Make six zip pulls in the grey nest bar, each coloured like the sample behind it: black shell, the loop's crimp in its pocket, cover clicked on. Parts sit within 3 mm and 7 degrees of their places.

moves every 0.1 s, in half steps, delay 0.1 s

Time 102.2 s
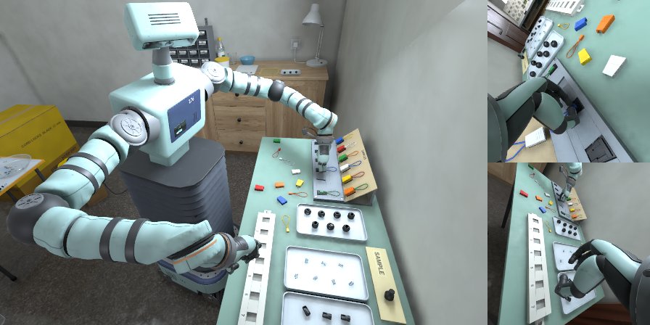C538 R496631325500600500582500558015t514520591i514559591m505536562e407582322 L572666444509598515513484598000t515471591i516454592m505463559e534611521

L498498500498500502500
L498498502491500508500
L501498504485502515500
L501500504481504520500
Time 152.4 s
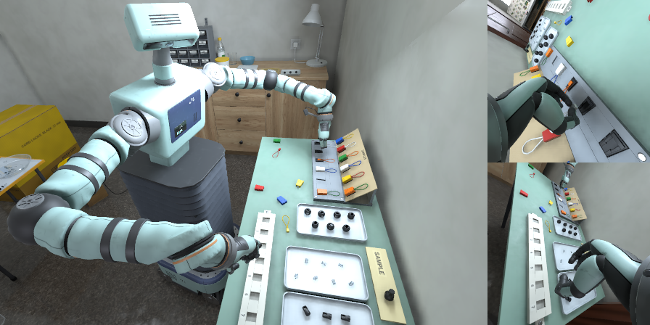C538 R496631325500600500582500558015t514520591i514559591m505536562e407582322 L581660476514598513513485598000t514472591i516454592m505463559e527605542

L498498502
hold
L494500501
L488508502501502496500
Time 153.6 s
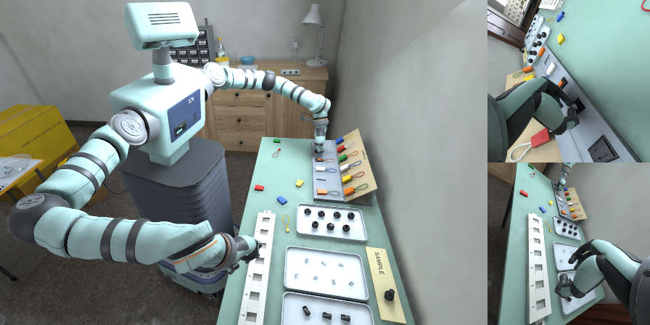C538 R496632325500600500582500558015t514520591i514559591m505536562e407582322 L579666476518597513513484598000t514471590i515454593m505463559e525607544

L496498501
L496498499
L498498500497500505500
L500498502488502512500
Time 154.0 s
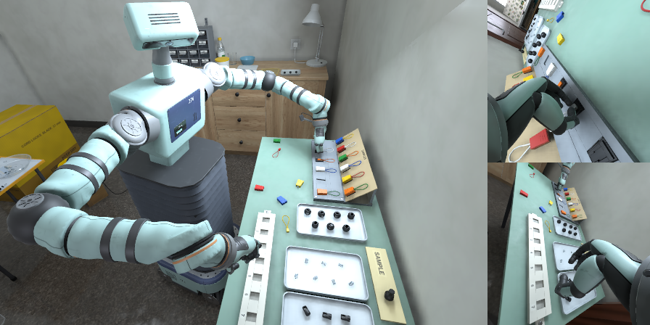C538 R496631325500600500582500558015t514520591i514559591m505536562e407582322 L578666476518598513513485598000t514471590i515454593m505463559e525607544

L500498502481502518500t501498500
L501498504481502520500
L501500504487502515500
hold
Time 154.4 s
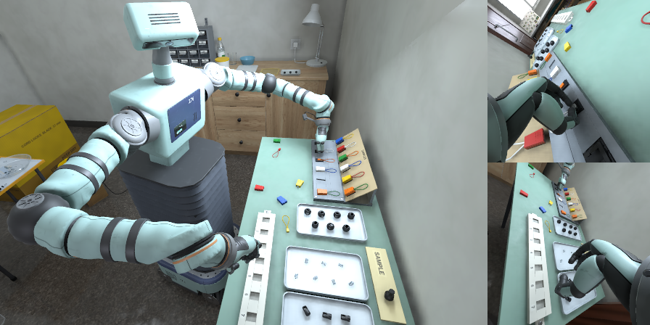C538 R496631325500600500582500558015t514520591i514559591m505536562e407582322 L578667476505600500516499599000t514472591i515454592m505463559e525610542

L498496500498500500500
L498496500
hold
Lt500498499
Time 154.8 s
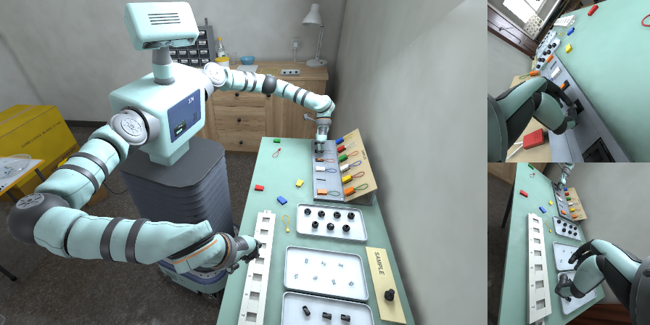C538 R496631325500600500582500558015t514520591i514559591m505536562e407582322 L578667476504600499516501599000t515472591i516454592m505463559e525611541

Lt500499500i500501500
Lt500501500i500499500
hold
Lt500502500i500497500
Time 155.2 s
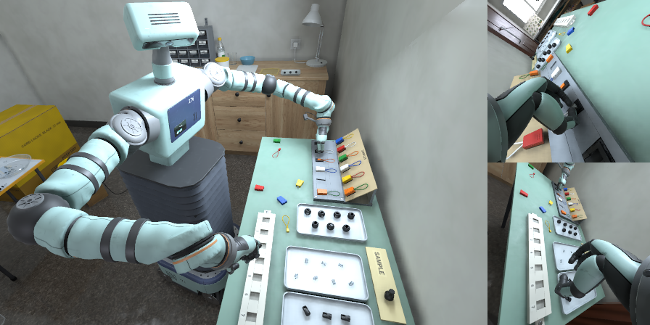C538 R496631325500600500582500558015t514520591i514559591m505536562e407582322 L578667476504600499516501599001t515472591i516454592m505463559e525611541

Lt500505500i499493500m500500501
Lt500503500m500500502
Lt500501499i499495499
Lm500500502
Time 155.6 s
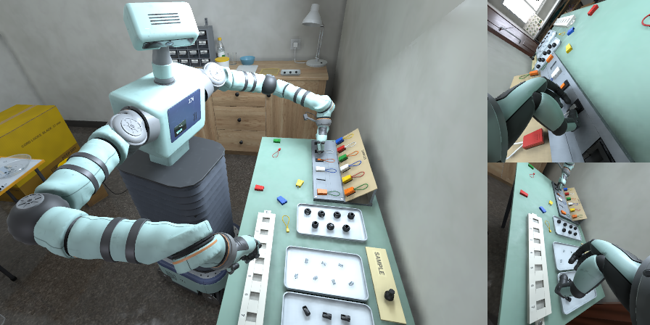C538 R496631325500600500582500558015t514520591i514559591m505536562e407582322 L578667476504600499516501599007t514476591i515448592m505464560e525611541

Lt500499500
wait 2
R499496494500508500500i500501500 L498476502
R498496488502518502500 L498450502500498500500
R497498482504528501500 L498426500500492502500
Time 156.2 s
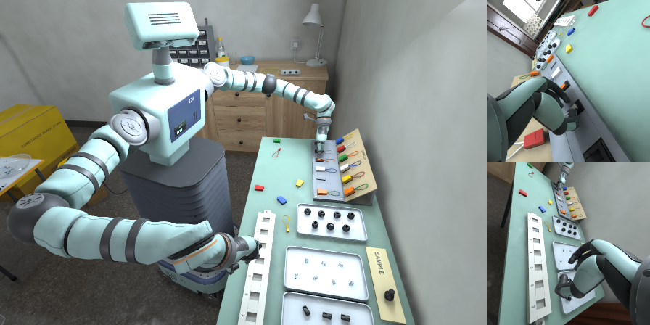C538 R496631324500600500583500556015t514520591i514559591m505536562e407582322 L578665476504600499516501599007t514475591i515446592m505464562e525610542

R497498476504534501500 L498410500500486502500
R499496474504536501500 L496400503501482504500
R499496474504536501500 L495400505501482504500
R497498474504536501500 L491410516500484502500
